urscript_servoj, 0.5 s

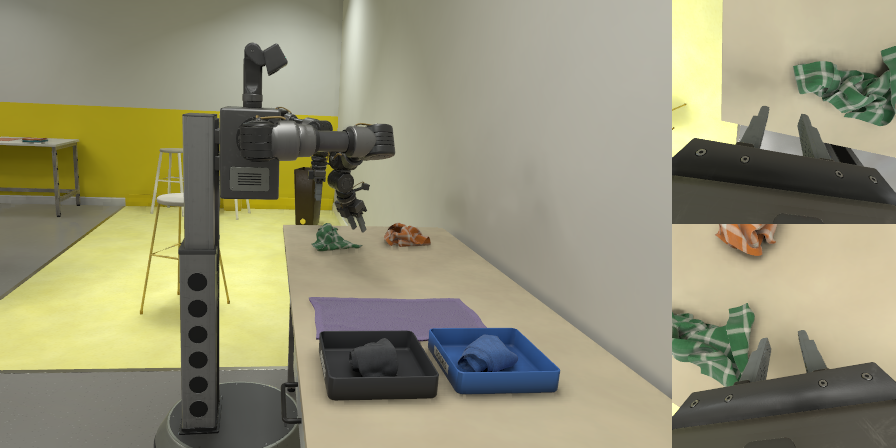R joints 92 -11 -109 105 -65 -33 -11, 444 119 933, 41 29 -86, 57 -82 -1, 39. L joints 119 81 -123 130 -84 0 -42, 331 480 981, 0 0 -100, 0 -100 0, 42. Torso joints 781. Base. Camera 56 -1819 1385, 15 96 -22, 99 -14 5
servoj([1.6030, -0.1968, -1.9003, 1.8296, -1.1314, -0.5716, -0.1939]) # right
rq_move(164) # right
servoj([2.0734, 1.4111, -2.1464, 2.2750, -1.4613, 0.0039, -0.7277]) # left
rq_move(159) # left
set_torso([0.781])
set_base([0.000, 0.000, 0.0000])

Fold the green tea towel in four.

servoj([1.4481, -0.3661, -1.9007, 1.5878, -1.0919, -0.7623, -0.3096]) # right
rq_move(171) # right
servoj([2.0725, 1.4070, -2.1465, 2.2763, -1.4598, 0.0043, -0.7229]) # left
set_base([0.000, 0.000, 0.0001])
